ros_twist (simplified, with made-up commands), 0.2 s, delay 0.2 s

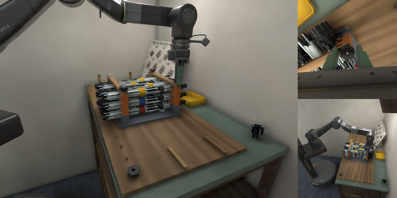R 487 -608 170, 0 0 -100, -93 -37 0, 39. Base. Camera -151 -734 343, 87 34 -37, 37 -93 1

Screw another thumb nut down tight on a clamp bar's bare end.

twist: {linear: {x: 0.000, y: 0.000, z: 0.000}, angular: {x: 0.00, y: 0.00, z: 2.18}}
gripper: {position: 0.039}
cmd_vel: {linear: {x: 0.000, y: 0.000}, angular: {z: 0.00}}
